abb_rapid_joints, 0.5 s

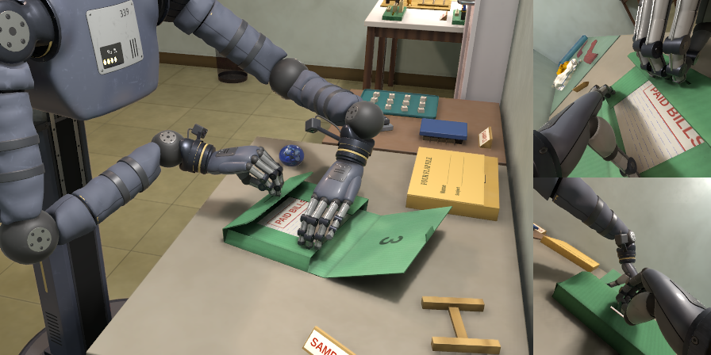R joints 13 14 -74 115 -54 -65 72, 404 93 823, 62 25 -74, 72 18 67, 0, tips 15 47 117, 20 54 122, 5 53 121, -12 60 122, -28 62 109. L joints 46 28 -52 81 84 -72 -60, 526 76 773, 1 -5 -100, 5 100 -5, 96, tips 15 37 104, 21 -130 107, 4 -131 108, -13 -131 104, -31 -125 83. Torso joints 653. Base. Camera 925 -851 1392, -44 78 -45, 87 50 0
T_ROB_R: MoveAbsJ [12.6,14.0,-74.3,115.2,-53.5,-64.7,71.8], vmax, fine, tool0;
T_ROB_R: g_MoveTo 0.0;
T_ROB_R: Set_thumb [15.3,47.0,117.4];
T_ROB_R: Set_index [20.1,54.0,122.1];
T_ROB_R: Set_middle [4.6,53.1,121.1];
T_ROB_R: Set_ring [-12.4,60.0,121.8];
T_ROB_R: Set_little [-27.6,61.6,109.3];
T_ROB_L: MoveAbsJ [45.5,28.2,-52.4,80.6,83.8,-71.5,-59.9], vmax, fine, tool0;
T_ROB_L: g_MoveTo 96.0;
T_ROB_L: Set_thumb [14.9,37.5,104.5];
T_ROB_L: Set_index [21.1,-129.5,107.1];
T_ROB_L: Set_middle [4.1,-130.7,107.8];
T_ROB_L: Set_ring [-12.6,-130.8,104.4];
T_ROB_L: Set_little [-30.7,-125.0,83.2];
Set_torso [653.1];
Set_base [0.0,0.0,0.0];

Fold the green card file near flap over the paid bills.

T_ROB_R: MoveAbsJ [8.8,9.4,-74.1,112.1,-60.6,-70.3,74.9], vmax, fine, tool0;
T_ROB_R: g_MoveTo 15.7;
T_ROB_R: Set_thumb [14.5,31.1,123.6];
T_ROB_R: Set_index [21.5,62.6,125.7];
T_ROB_R: Set_middle [3.6,60.9,125.1];
T_ROB_R: Set_ring [-12.4,61.6,121.7];
T_ROB_R: Set_little [-27.5,64.0,109.2];
T_ROB_L: MoveAbsJ [45.0,27.9,-52.9,79.5,83.5,-71.3,-60.4], vmax, fine, tool0;
T_ROB_L: Set_thumb [17.8,41.0,101.0];
T_ROB_L: Set_index [21.1,-129.1,107.3];
T_ROB_L: Set_middle [5.2,-125.8,111.3];
T_ROB_L: Set_ring [-12.5,-130.6,104.9];
T_ROB_L: Set_little [-30.7,-125.0,83.1];
